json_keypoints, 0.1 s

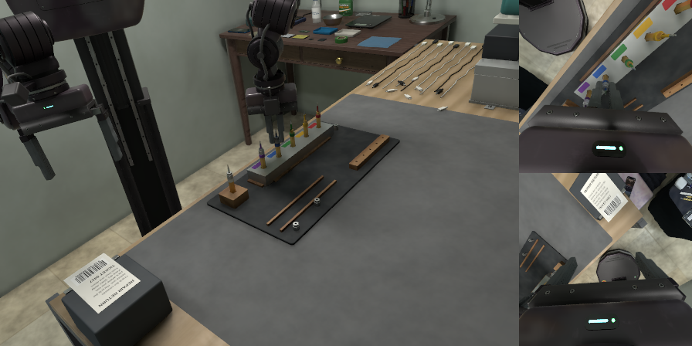R 460 -53 220, 16 7 -99, -16 -98 -10, 110. L 317 341 88, 0 0 -100, 34 94 0, 12. Base. Camera 1133 91 539, -82 20 -54, 31 94 -13
{"right": {"points": [441.6, -61.1, 338.4, 470.9, 11.2, 226.4, 449.9, -116.5, 214.0]}, "left": {"points": [316.8, 341.1, 208.1, 322.4, 356.0, 88.1, 311.7, 326.2, 88.1]}, "base": [0.0, 0.0, 0.000]}

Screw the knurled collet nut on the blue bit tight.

{"right": {"points": [441.7, -61.0, 338.4, 470.9, 11.3, 226.4, 449.9, -116.4, 213.9]}, "left": {"points": [317.7, 341.3, 208.2, 328.7, 351.4, 88.2, 306.9, 330.9, 88.2]}, "base": [0.0, 0.1, 0.000]}
